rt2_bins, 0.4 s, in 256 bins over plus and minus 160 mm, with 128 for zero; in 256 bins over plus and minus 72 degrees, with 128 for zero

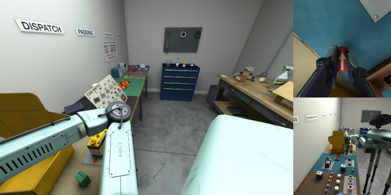R 511 134 70, 0 0 -100, 11 99 0, 14. Base. Camera 215 -68 524, 57 -65 -50, -75 -66 0

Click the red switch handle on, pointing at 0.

0 146 83 168 129 128 80 242 128 128 128
